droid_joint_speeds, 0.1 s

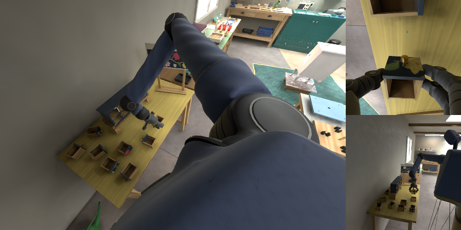R joints 95 34 -132 124 -77 -25 167, 555 -311 97, 10 -37 -92, 97 26 1, 65, tips 0 -44 176, 15 43 178, -15 43 178. Torso joints 906. Base. Camera 110 -58 864, 43 -42 -80, -70 -71 0

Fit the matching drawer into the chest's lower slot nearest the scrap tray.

[0.00, 0.00, 0.00, 0.00, 0.00, 0.00, 0.00, 0.67, 0.000, 0.000, 0.000, 0.000, 0.000, 0.000, 0.000, 0.000, 0.000, 0.000, 0.000, 0.000, 0.00]
